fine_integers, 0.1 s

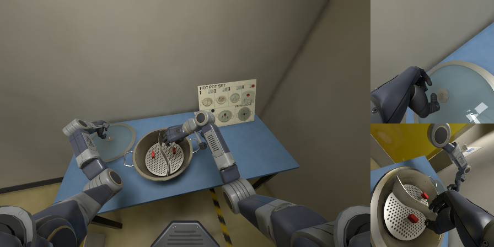R 502 65 922, 25 20 -95, -28 95 13, 26, tips 15 26 125, 21 67 125, 4 67 125, -13 68 122, -27 70 109. L 613 487 863, 8 2 -100, -98 -21 -8, 11, tips 17 -28 106, 18 -66 108, 7 -43 74, -10 -40 66, -22 -39 59. Base. Head 0 47. Camera 114 1 1490, 68 0 -73, 0 -100 0
50222,6481,92164,-3843,28209,2424,2577,1508,2639,12466,2134,6730,12511,394,6703,12527,-1252,6794,12191,-2750,6985,10937,61289,48710,86328,-23876,19373,-805,1134,1725,-2812,10647,1758,-6563,10757,661,-4328,7401,-1005,-4002,6570,-2157,-3902,5929,0,0,0,-10,8194

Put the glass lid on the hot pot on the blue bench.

50223,6498,92161,-3843,28208,2432,2566,1504,2652,12466,2131,6738,12509,399,6665,12519,-1249,6802,12188,-2745,7025,10938,61192,48804,85404,-23877,19374,-806,1206,1728,-2803,10648,1773,-6580,10761,661,-4328,7404,-1008,-4007,6547,-2135,-3902,5925,-13,9,-1,-14,8190
